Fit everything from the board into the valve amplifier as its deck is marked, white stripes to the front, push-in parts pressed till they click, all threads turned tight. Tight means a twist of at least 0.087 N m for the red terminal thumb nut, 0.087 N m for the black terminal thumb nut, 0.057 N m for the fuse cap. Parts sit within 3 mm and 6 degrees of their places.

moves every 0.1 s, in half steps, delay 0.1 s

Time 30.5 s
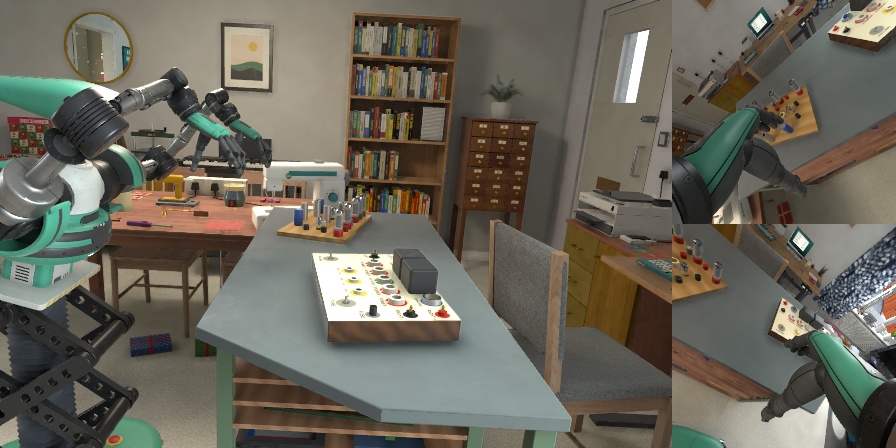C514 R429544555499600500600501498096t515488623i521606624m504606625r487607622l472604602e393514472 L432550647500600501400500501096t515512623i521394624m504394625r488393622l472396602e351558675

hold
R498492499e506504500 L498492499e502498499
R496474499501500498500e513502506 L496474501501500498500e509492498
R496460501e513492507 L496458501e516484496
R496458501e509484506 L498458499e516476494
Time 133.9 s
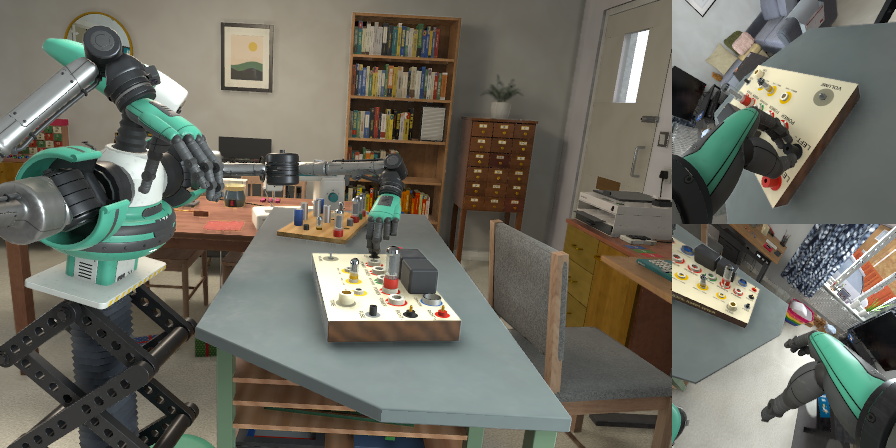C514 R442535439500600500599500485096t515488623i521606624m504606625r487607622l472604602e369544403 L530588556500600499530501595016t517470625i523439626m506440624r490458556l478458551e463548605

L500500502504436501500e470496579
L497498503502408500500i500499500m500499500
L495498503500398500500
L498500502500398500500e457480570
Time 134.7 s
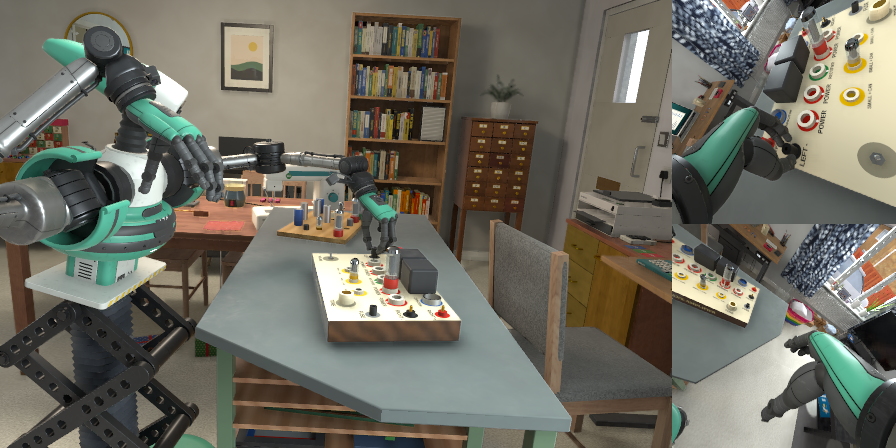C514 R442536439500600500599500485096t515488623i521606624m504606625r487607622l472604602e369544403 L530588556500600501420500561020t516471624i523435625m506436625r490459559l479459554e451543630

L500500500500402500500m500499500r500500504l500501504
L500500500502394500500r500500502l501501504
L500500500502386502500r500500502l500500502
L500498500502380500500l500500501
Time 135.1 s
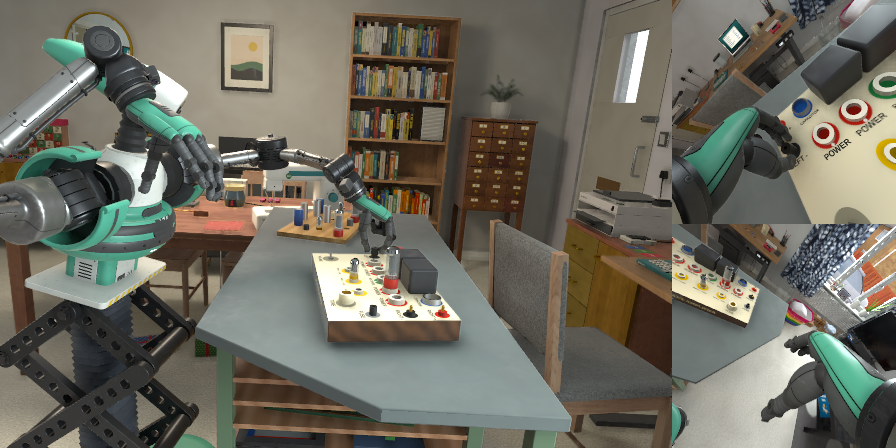C514 R442535439500600500599500485096t515488623i521606624m504606625r487607622l472604602e369544403 L529588556500600499400500491021t515471625i523435626m506435625r490459565l479461559e453539625

L500500500502380500500e544484399
L498500498503380503500
L498498498503380503500t500498500i500502500e533500380
L497504497503382505500t500494500i500506500m500504501e520490377
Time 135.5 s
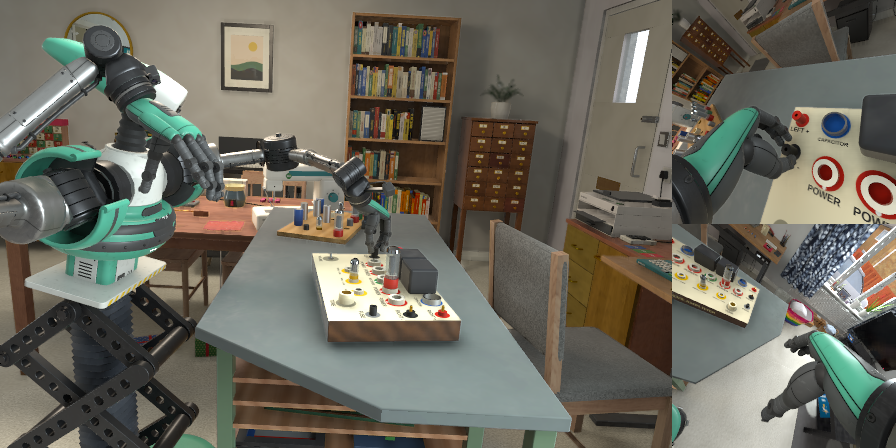C514 R442535439500600500599500485096t515488623i521606624m504606625r487607622l472604602e369544403 L530588556501600499443500418021t515471625i523435626m506435625r490459566l478461559e462537606

L496502499502384502500i500506500e508478375
L498496498502414500500t500494500i500506500m500505500
L498496498502460500500t500497499i500502499m500501499
Lt501491497i499507498m500504498r500500499l501500499
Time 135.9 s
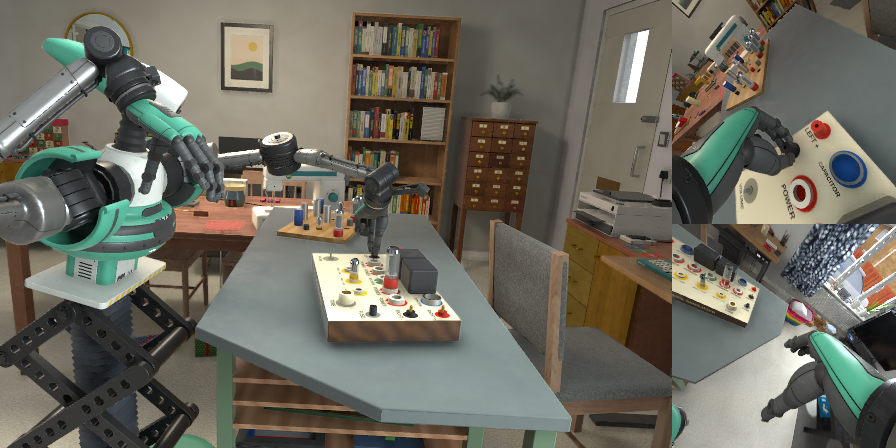C514 R442536439500600500599500485096t515488623i521606624m504606625r487607622l472604602e369544403 L530588556500600500510500401013t515467625i524439627m506439626r490459566l478461559e465535582

L498498502t502484494i498510496m500507496r500500497l501500497
Lt503480492i498512495m500509496
L500498500500530500500m500507497r500500497l501500497e495480530
L500498502498574500500t502480493i498512496m500507497r500500497l501499498
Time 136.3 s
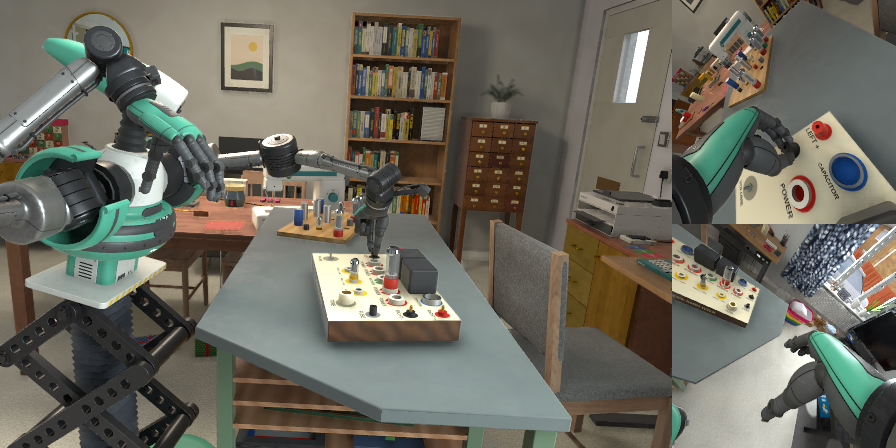C514 R442536439500600500599500485096t515488623i521606624m504606625r487607622l472604602e369544403 L529589556500600500509500400009t515465624i524440625m506441624r490460563l479461557e465536581

L499496504498604500500t502481493m500508497l500499498
L501496504498614500500r500500497l500500498e477468608
L502496502498618500500l500500498
L502496502498618500500m499507497r500499497l500499498e463490608
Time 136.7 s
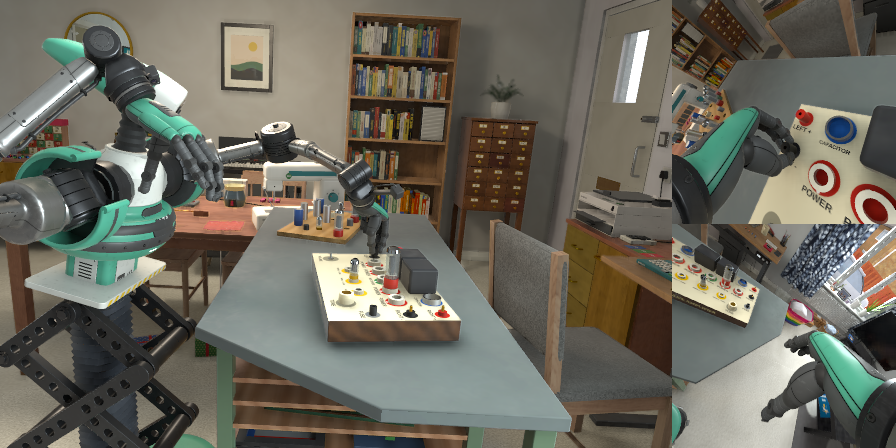C514 R442535439500600500599500485096t515488623i521606624m504606625r487607622l472604602e369544403 L529588556499600500439500421009t515466624i525441626m506441625r490460560l479460554e462529599

L502496500498618500500
L502496500498618500500e458516595
L502496500497614497500t503480493r500499499l500499499
L502496500497606497500e470526561
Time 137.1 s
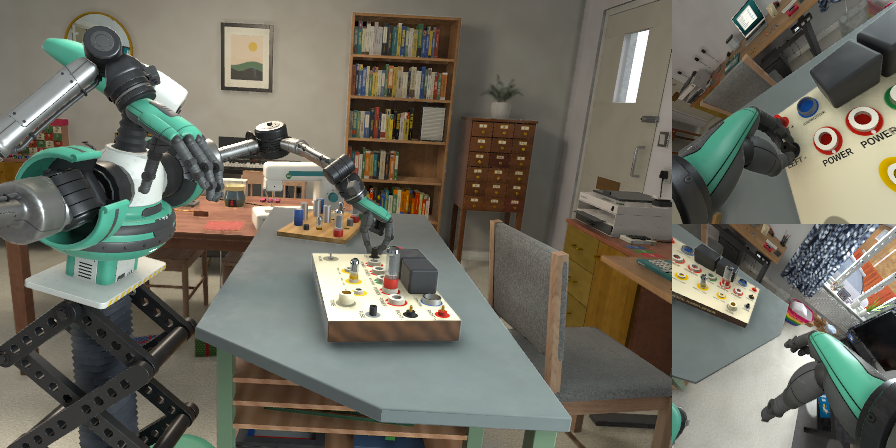C514 R442535439500600500599500485096t515488623i521606624m504606625r487607622l472604602e369544403 L529589556499600501400499495009t515466624i525441626m506442624r490459557l479459552e454529620

L502494498496598499500
L502494498496594499500m500506498r499499499
L502494498496592499500
L503494497498592498500e517550489
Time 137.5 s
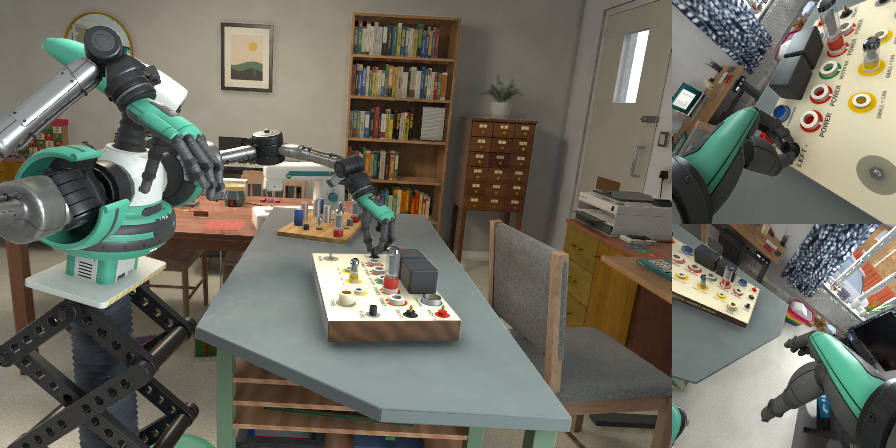C514 R442535439500600500599500485096t515488623i521606624m504606625r487607622l472604602e369544403 L529589557499600500422499562009t516466624i524441626m506442625r490458556l478458551e450536629

L503494497498598498500e532568466
L503494497496602499500
L503494497496608501500
L501494496498606500500t500484495i498509497m500503499
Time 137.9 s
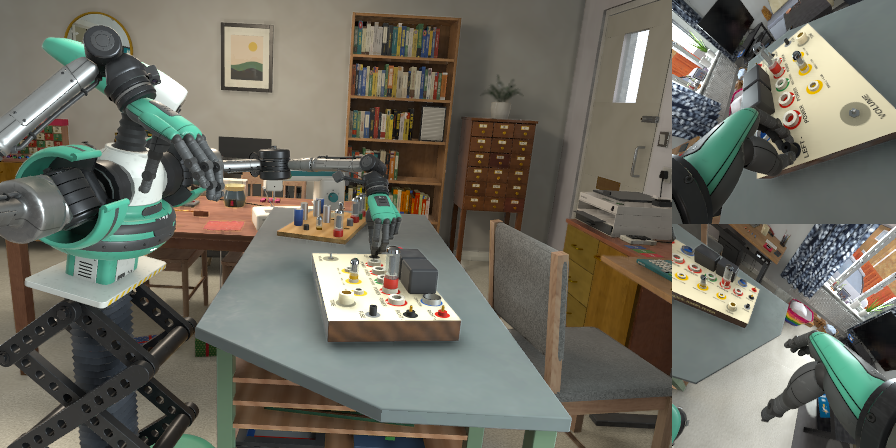C514 R442535439500600500599500485096t515488623i521606624m504606625r487607622l472604602e368544403 L530589557500600501482499598009t517466624i525441626m506443625r490457556l478458551e456547623

L499494496498576500500t499495499i499503499m500501500
L499494496498540500500t499501500i500500499m500499500
L498494498500518500500t499501500i500499500
L498496498t499501500i500498500m500498500
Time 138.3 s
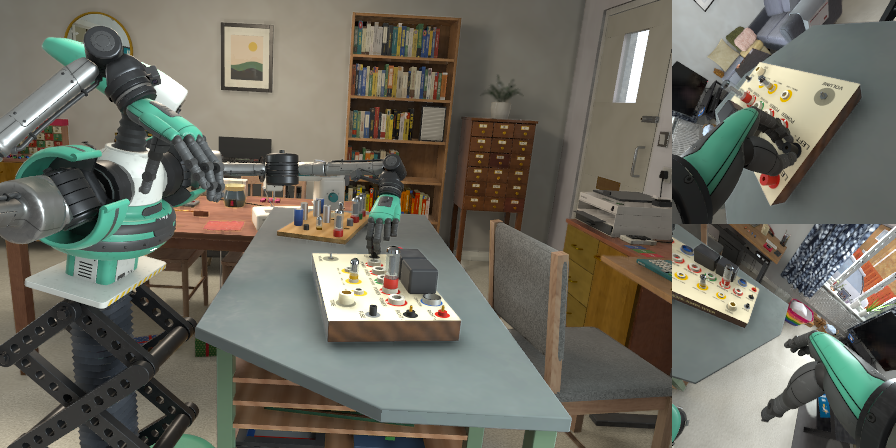C514 R442535439500600500599500485096t515488623i521606624m504606625r487607622l472604602e368544403 L530589556501600499529501596012t518468625i525440626m506442625r490457556l478458551e463549607

L498498498502496502500t499501499i500498500m500497500
L500498500502480502500t499503499i500495500m500495500r500501501l500501501
L500500502502444500500t498503499i499496500m500495500r500501504l500502504
L500500502502410500500l500501503e458498603
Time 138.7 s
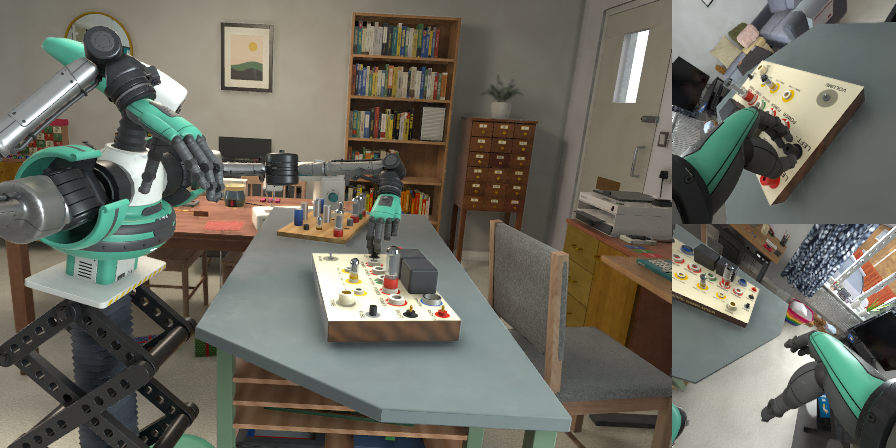C514 R442536439500600500599500485096t515488623i521606624m504606625r487607622l472604602e368544403 L530588556500600500520500598019t517471624i525436626m506438625r490458557l478459552e463549607

L497500503500396500500t499500500r500501507l501502503
L496498501500396500500l501501504
L498498500500398500500r500501505l501501504
L498500500500402500500t500499500r500500502l500499503e474470533
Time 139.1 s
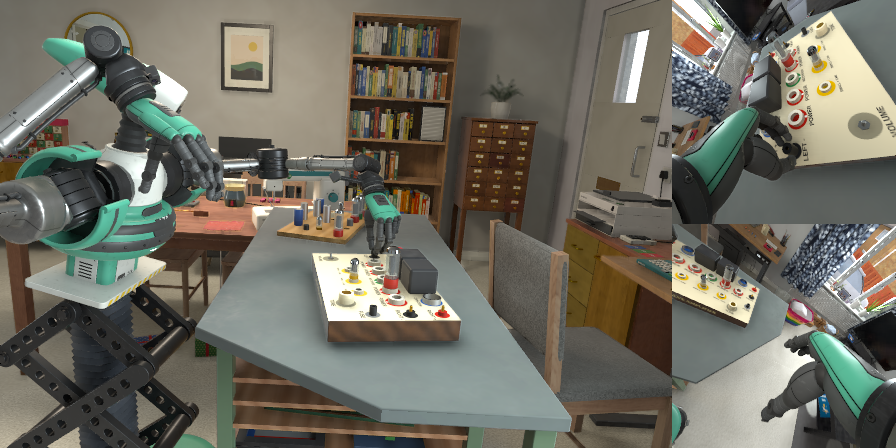C514 R442535439500600500599500485096t515488623i521606624m504606625r487607622l472604602e369544403 L530588556500600501448499586022t515472624i524435626m506435625r490459564l479461557e454547626

L498500500500404500500l500500502
L498500500500402500500
L500500500500400500500e515496479
L500500500502396500500m501500500
